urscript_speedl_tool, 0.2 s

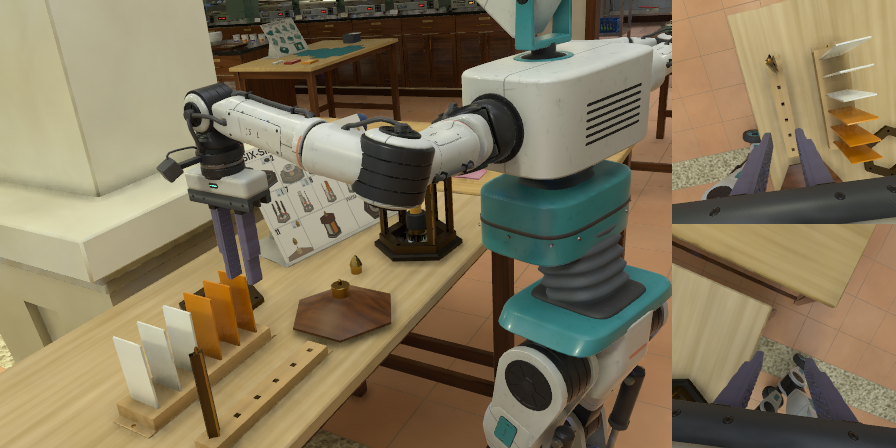R 458 529 1592, 0 100 0, 95 0 -32, 62. L -193 436 899, 1 100 1, -79 0 61, 34. Base. Camera 1502, -4 38 92, 99 11 0

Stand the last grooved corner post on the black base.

speedl(in_tool([0.000, 0.000, 0.000, 0.00, 0.00, 0.00]), a=5) # right
rq_move(132) # right
speedl(in_tool([0.275, -0.015, 0.024, 0.01, -0.02, -0.20]), a=5) # left
rq_move(186) # left
set_base([0.000, 0.000, 0.00])
